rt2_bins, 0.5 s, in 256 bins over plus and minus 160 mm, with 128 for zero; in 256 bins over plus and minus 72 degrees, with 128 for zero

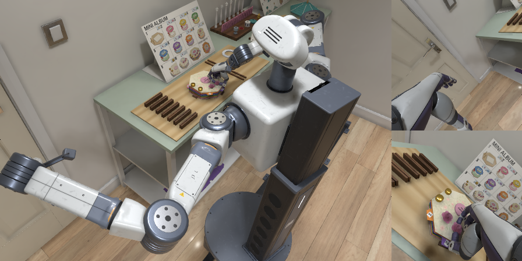R 490 -136 53, 0 1 -100, 92 38 1, 10, tips 17 29 106, 18 64 108, 7 44 63, -10 42 56, -22 42 51. L 229 703 223, 0 0 -100, -100 0 0, 96, tips 15 12 123, 21 -106 124, 4 -106 125, -13 -107 122, -28 -104 102. Base. Camera -375 632 925, 56 -41 -72, -58 -81 1

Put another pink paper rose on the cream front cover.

0 128 128 127 128 128 128 227 128 125 130 127 133 130 128 128 128 128 128 128 128 128 128 128 128 128 128 128 128 0 128 128 128 128 128 128 128 128 128 128 128 128 128 128 128 128 128 128
